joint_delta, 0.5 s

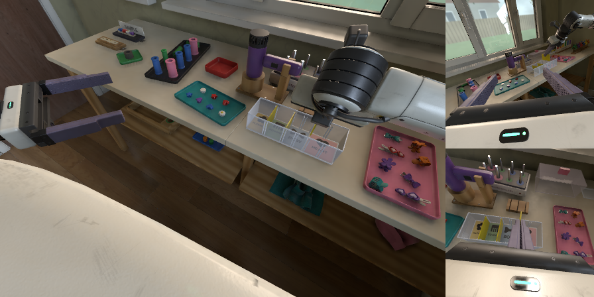R joints 86 17 -84 104 -137 96 89, 568 -34 114, 70 -8 -71, -12 -99 -1, 2. L joints -26 24 67 123 119 -78 124, 339 391 179, 81 -59 -7, -59 -80 -6, 128. Torso joints 213. Base. Head 25 52. Camera 138 32 425, 56 27 -78, 43 -90 0

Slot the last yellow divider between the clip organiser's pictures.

R493500482501490487513498 L500498499499499499498500 T501 B500500500
